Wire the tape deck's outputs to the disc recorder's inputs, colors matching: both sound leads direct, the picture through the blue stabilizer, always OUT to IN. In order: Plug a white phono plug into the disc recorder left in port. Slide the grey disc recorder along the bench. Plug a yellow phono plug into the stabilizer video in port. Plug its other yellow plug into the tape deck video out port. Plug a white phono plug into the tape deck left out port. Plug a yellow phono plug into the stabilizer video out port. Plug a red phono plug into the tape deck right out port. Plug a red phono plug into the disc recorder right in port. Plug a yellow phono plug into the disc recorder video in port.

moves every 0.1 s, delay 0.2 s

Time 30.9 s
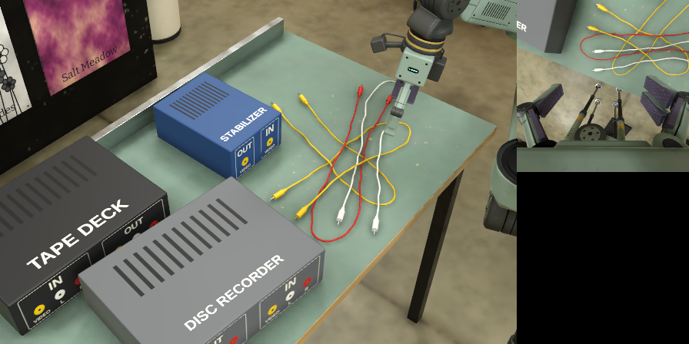C544 R561695490481598492535515593120e641681533

hold
R500497500
R500490500e500491500
R500482500e500482500
R500477500e500477500
R500478500e500478500
R500482500e501480500
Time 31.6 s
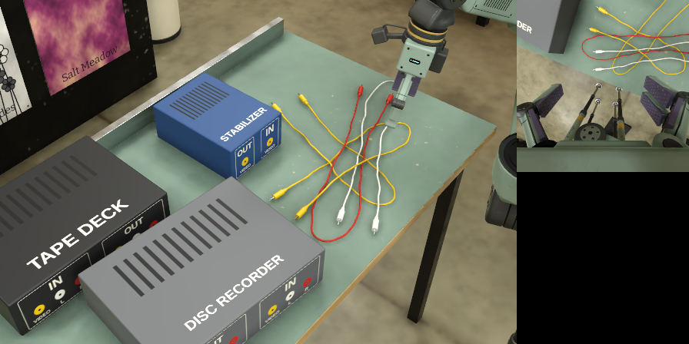C544 R561688490481598492535515593120e641675533

R500491500e501489501
R500498500
hold
hold
hold
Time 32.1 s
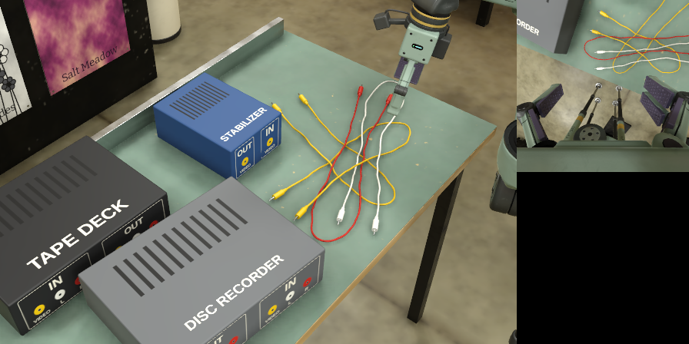C544 R561683490481598492535515593120e641669533

hold
B498503500
B495511500
B491521500
B488529500
B486533500
